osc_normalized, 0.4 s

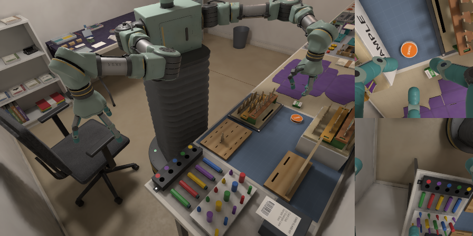R 429 -454 308, 0 0 -100, 0 100 0, 142, tips 0 -82 147, 71 41 147, -71 41 147. L 530 397 196, 0 0 -100, -89 -45 0, 49, tips 0 33 146, 28 -17 147, -28 -16 147. Base. Camera 979 -404 781, -68 28 -68, 45 89 -9

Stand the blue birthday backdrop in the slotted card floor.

[0.005, -0.001, -0.003, 0.000, 0.000, 0.000, -1.00, 0.000, 0.000, 0.000, 0.000, 0.000, 0.000, 0.000, 0.000, 0.000, 0.004, -0.001, 0.000, -0.004, 0.001, 0.013, 0.30, 0.000, 0.000, 0.000, 0.000, 0.000, 0.000, 0.000, 0.000, 0.000, 0.138, 0.063, -0.332]
